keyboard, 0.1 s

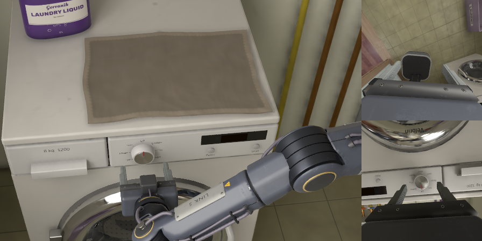R -44 1025 789, -13 30 94, -99 0 -14, 80. L 576 837 335, 0 100 0, -94 0 33, 110. Camera 1812, 2 74 67, 100 -3 0

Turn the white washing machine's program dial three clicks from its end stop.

R> a1 w5 x8
